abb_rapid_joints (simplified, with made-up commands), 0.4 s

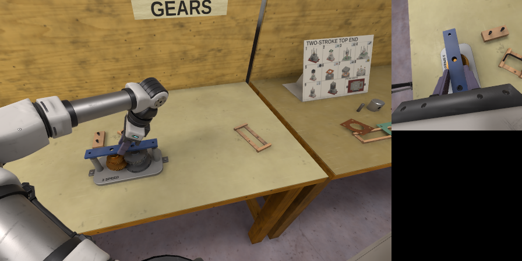R joints -45 110 96 113 93 106 -144, 709 34 110, 10 56 -82, 99 -17 1, 33. Torso joints 599. Base. Camera 246 -32 556, 67 -28 -68, -39 -92 0
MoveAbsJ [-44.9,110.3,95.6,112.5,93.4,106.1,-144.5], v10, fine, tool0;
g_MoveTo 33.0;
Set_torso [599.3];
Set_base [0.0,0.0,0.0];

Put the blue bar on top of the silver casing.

MoveAbsJ [-44.6,109.3,96.9,112.8,94.5,105.3,-145.1], v40, fine, tool0;
g_MoveTo 23.0;
Set_base [-0.2,0.2,0.0];
